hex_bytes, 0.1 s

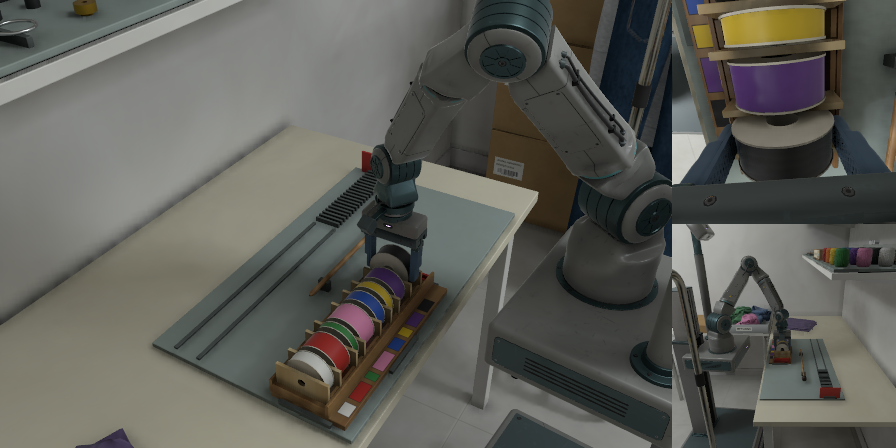R 91 807 1024, 0 100 0, -85 0 52, 79. Base. Camera 897, -1 57 82, 100 2 0

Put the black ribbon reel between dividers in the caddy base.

8018028568008008005D9800800800
